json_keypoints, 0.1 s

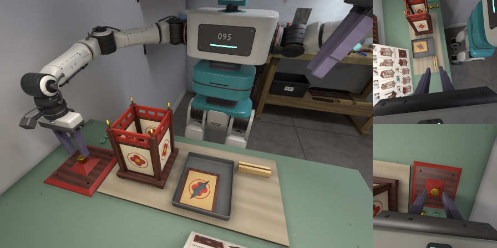R 589 -390 87, 0 0 -100, 10 -99 0, 50. L 374 258 409, 3 -31 -95, -99 -11 0, 28. Base. Camera 840 122 552, -73 -28 -62, -37 93 1
{"right": {"points": [588.5, -389.2, 207.2, 585.2, -355.0, 87.1, 592.4, -424.3, 87.4]}, "left": {"points": [369.6, 295.4, 523.5, 350.0, 255.6, 409.5, 397.4, 260.9, 409.5]}, "base": [0.0, 0.0, 0.000]}

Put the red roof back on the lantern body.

{"right": {"points": [588.4, -389.3, 205.2, 585.2, -355.0, 85.1, 592.4, -424.4, 85.4]}, "left": {"points": [369.8, 295.2, 523.4, 350.2, 255.4, 409.3, 397.6, 260.8, 409.3]}}
